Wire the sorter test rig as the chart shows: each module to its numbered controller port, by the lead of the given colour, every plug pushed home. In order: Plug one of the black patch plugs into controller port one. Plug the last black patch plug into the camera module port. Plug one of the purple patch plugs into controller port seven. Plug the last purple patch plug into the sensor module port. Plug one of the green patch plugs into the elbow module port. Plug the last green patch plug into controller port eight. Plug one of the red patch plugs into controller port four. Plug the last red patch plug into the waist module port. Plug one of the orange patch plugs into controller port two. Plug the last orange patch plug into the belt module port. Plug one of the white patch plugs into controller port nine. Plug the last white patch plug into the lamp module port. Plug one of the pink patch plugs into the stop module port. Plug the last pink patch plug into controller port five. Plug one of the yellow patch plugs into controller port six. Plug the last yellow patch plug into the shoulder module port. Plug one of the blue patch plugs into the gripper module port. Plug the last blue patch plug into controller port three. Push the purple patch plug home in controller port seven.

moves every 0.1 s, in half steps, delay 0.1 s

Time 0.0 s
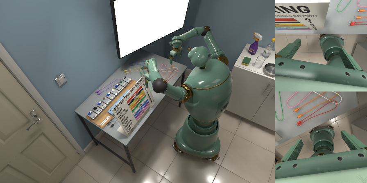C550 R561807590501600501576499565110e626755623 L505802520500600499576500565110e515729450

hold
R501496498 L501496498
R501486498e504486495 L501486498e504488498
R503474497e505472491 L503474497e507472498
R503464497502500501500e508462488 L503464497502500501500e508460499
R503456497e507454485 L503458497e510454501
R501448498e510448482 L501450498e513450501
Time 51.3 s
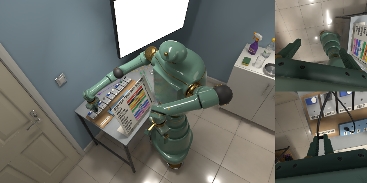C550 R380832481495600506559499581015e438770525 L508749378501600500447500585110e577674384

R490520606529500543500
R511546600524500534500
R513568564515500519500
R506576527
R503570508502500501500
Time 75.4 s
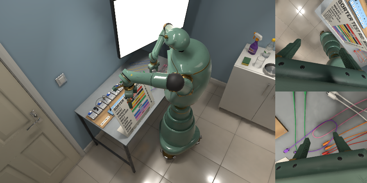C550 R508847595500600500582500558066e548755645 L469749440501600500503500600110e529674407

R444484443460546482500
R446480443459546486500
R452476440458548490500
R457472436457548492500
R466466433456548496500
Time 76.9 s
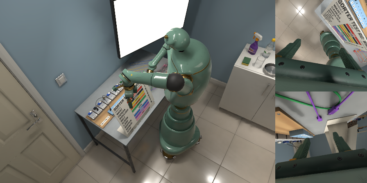C550 R485854559457550425587499450066e556782633 L469749440501600500503500600110e529674406

R503508500
hold
hold
R495514488501498498462
R490528472
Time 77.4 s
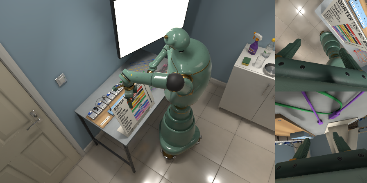C550 R485856558456550425586500450063e558785631 L469749440501600500503500600110e529674406

R488538465498498499500
R488542468498498499500
R493538478
R496530489
R498522496
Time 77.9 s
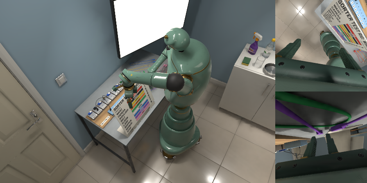C550 R482865551458550424587499451028e554794623 L469749440501600500503500600110e529674406

R500516500
R500508500
R502506501
R502506501501500498472
hold
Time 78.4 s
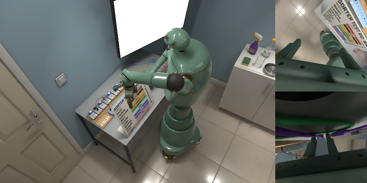C550 R482868550458549424587499451028e554796620 L469749440501600500503500600110e529674407

hold
hold
hold
hold
R505478504
R503446508504494498500
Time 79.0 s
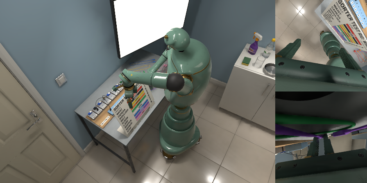C550 R481868551458549424587499451015e554796620 L469749440501600500503500600110e529674406

R505418510514476496500
R515410507525456490500
R519416511533446486500
R518424516540444487500
R507430514543444493500
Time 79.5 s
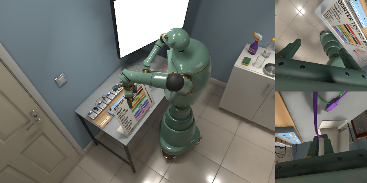C550 R484848553486567427598500481015e539775636 L469749440501600500503500600110e529674407

R492436509544444498500
R470448503546444502500
R452460498547446507500
R437476493546448511500
R428488491547448517500
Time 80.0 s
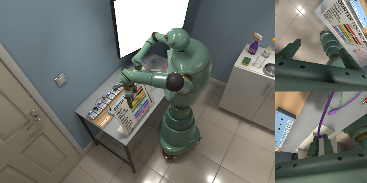C550 R478834554512591460595500530015e520767632 L469749440501600500503500600110e529674407

R421494490547450522500
R415496487547452528500
R408494484545456534500
R399494482544458538500
R388492477544464544500
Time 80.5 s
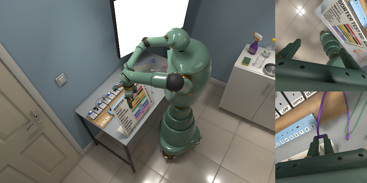C550 R456833551497600503574500567015e497765612 L469749440501600500503500600110e529674407

R383498473542470547500
R400526463536478541500
R429556457528486535500
R473574461516492522500
R509576468
